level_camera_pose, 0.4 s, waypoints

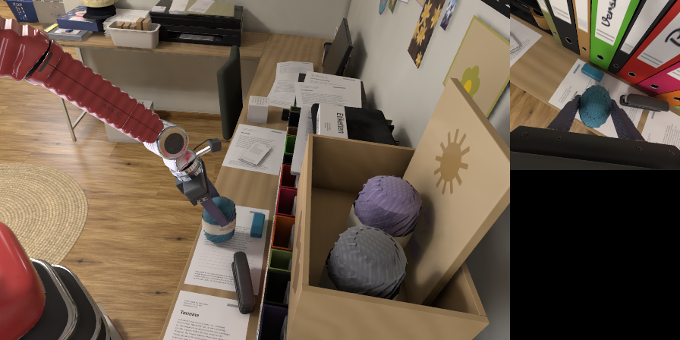R -43 671 631, 44 89 10, 23 -1 -97, 66. Camera 781, 5 64 77, 100 -7 0
R489668408544589510523499403066

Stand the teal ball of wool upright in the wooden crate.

R489667408544589510523499403057
